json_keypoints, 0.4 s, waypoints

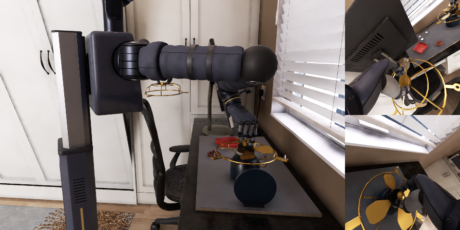R 464 -291 159, 1 1 -100, 8 -100 -1, 11, tips 17 28 124, 15 64 125, 6 45 62, -10 43 56, -22 42 51. L 404 321 326, 0 0 -100, -87 49 0, 33, tips 15 -24 124, 23 -71 126, 7 -72 125, -10 -43 56, -22 -42 51. Base. Camera -117 -932 454, 41 89 -23, 91 -42 -2
{"right": {"points": [463.2, -292.1, 278.8, 462.7, -275.3, 159.0, 465.1, -306.7, 158.7], "thumb": [16.7, 28.2, 124.1], "index": [15.0, 64.0, 125.3], "middle": [6.4, 45.1, 62.3], "ring": [-10.1, 43.1, 56.0], "little": [-21.6, 41.8, 50.8]}, "left": {"points": [404.7, 321.0, 445.7, 381.3, 334.5, 325.8, 427.4, 308.4, 325.5], "thumb": [15.2, -23.5, 124.3], "index": [22.8, -71.3, 125.6], "middle": [6.6, -71.8, 125.3], "ring": [-9.9, -43.2, 55.9], "little": [-21.8, -41.7, 51.1]}, "base": [0.0, 0.0, 0.000]}

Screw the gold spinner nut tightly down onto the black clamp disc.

{"right": {"points": [465.7, -290.2, 280.7, 466.8, -280.1, 160.7, 463.7, -299.9, 160.7], "thumb": [18.1, 37.6, 121.3], "index": [16.0, 54.2, 122.3], "middle": [6.4, 45.0, 63.1], "ring": [-10.2, 43.3, 55.8], "little": [-21.0, 41.6, 51.0]}, "left": {"points": [404.7, 320.9, 445.9, 387.6, 330.7, 326.0, 420.8, 311.9, 325.8], "thumb": [17.7, -42.6, 119.3], "index": [23.7, -61.7, 123.5], "middle": [4.7, -61.7, 121.2], "ring": [-10.0, -43.4, 55.7], "little": [-21.4, -41.7, 51.1]}, "base": [0.1, 0.0, 0.000]}
